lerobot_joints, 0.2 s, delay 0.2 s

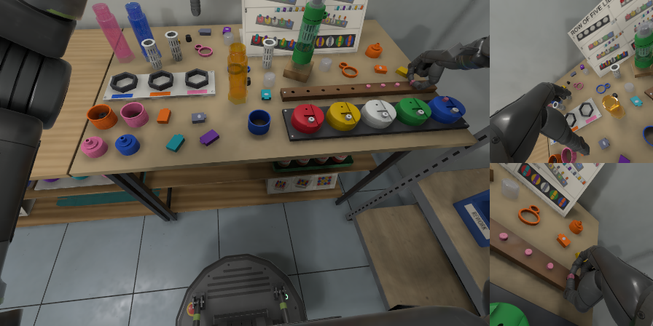R joints 85 62 -65 47 90 -55 -20, 633 -593 821, 6 0 -100, 100 0 6, 1, tips 18 34 106, 19 57 108, 7 44 65, -10 41 58, -22 40 53. L joints 104 6 -47 75 44 -111 46, 605 26 1077, 0 0 -100, -100 0 0, 96, tips 15 12 123, 21 -106 124, 4 -106 125, -13 -107 122, -28 -104 102. Torso joints 169. Base. Camera 160 -11 1231, 50 -7 -86, -10 -99 2
{"right_j1.pos": 85.1, "right_j2.pos": 61.6, "right_j3.pos": -65.2, "right_j4.pos": 47.4, "right_j5.pos": 89.7, "right_j6.pos": -54.6, "right_j7.pos": -19.7, "right_grip.pos": 1, "right_thumb_x.pos": 17.6, "right_thumb_y.pos": 34.4, "right_thumb_z.pos": 105.6, "right_index_x.pos": 18.9, "right_index_y.pos": 57.2, "right_index_z.pos": 108.0, "right_middle_x.pos": 6.7, "right_middle_y.pos": 43.9, "right_middle_z.pos": 65.0, "right_ring_x.pos": -10.2, "right_ring_y.pos": 40.9, "right_ring_z.pos": 58.3, "right_little_x.pos": -21.6, "right_little_y.pos": 40.3, "right_little_z.pos": 52.9, "left_j1.pos": 103.9, "left_j2.pos": 5.8, "left_j3.pos": -46.9, "left_j4.pos": 74.5, "left_j5.pos": 43.9, "left_j6.pos": -111.3, "left_j7.pos": 46.3, "left_grip.pos": 100, "left_thumb_x.pos": 15.0, "left_thumb_y.pos": 12.0, "left_thumb_z.pos": 123.1, "left_index_x.pos": 21.1, "left_index_y.pos": -105.6, "left_index_z.pos": 124.2, "left_middle_x.pos": 4.0, "left_middle_y.pos": -106.2, "left_middle_z.pos": 125.3, "left_ring_x.pos": -12.6, "left_ring_y.pos": -106.9, "left_ring_z.pos": 121.5, "left_little_x.pos": -28.2, "left_little_y.pos": -104.4, "left_little_z.pos": 102.2, "t1.pos": 169.1, "forward.pos": 0.0, "left.pos": 0.0, "turn_left.pos": 0.0}

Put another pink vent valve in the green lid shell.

{"right_j1.pos": 86.5, "right_j2.pos": 70.0, "right_j3.pos": -65.7, "right_j4.pos": 64.0, "right_j5.pos": 86.5, "right_j6.pos": -57.9, "right_j7.pos": -8.8, "right_grip.pos": 0, "right_thumb_x.pos": 17.6, "right_thumb_y.pos": 37.4, "right_thumb_z.pos": 104.6, "right_index_x.pos": 19.4, "right_index_y.pos": 53.5, "right_index_z.pos": 106.3, "right_middle_x.pos": 6.7, "right_middle_y.pos": 45.0, "right_middle_z.pos": 64.2, "right_ring_x.pos": -10.1, "right_ring_y.pos": 41.9, "right_ring_z.pos": 57.4, "right_little_x.pos": -21.5, "right_little_y.pos": 41.3, "right_little_z.pos": 52.0, "left_j1.pos": 103.7, "left_j2.pos": 5.8, "left_j3.pos": -47.0, "left_j4.pos": 74.7, "left_j5.pos": 43.9, "left_j6.pos": -111.2, "left_j7.pos": 46.4, "left_grip.pos": 100, "left_thumb_x.pos": 15.0, "left_thumb_y.pos": 12.0, "left_thumb_z.pos": 123.1, "left_index_x.pos": 21.1, "left_index_y.pos": -105.6, "left_index_z.pos": 124.2, "left_middle_x.pos": 4.0, "left_middle_y.pos": -106.2, "left_middle_z.pos": 125.3, "left_ring_x.pos": -12.6, "left_ring_y.pos": -106.9, "left_ring_z.pos": 121.5, "left_little_x.pos": -28.2, "left_little_y.pos": -104.4, "left_little_z.pos": 102.2, "t1.pos": 170.5, "forward.pos": 0.0, "left.pos": -0.2, "turn_left.pos": 0.0}
